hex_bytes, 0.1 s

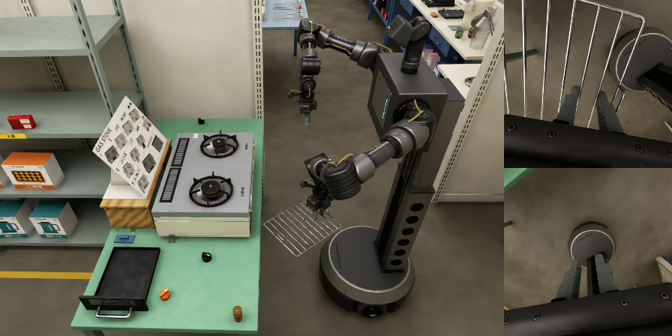R 237 1004 1501, 8 100 -4, 31 1 95, 23. L 242 1175 1047, 0 100 0, 81 0 59, 28. Base. Camera 2120, -2 65 76, 100 4 0

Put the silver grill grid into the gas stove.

800800800800800800C9C8D988681080180A8D9FFF800800800
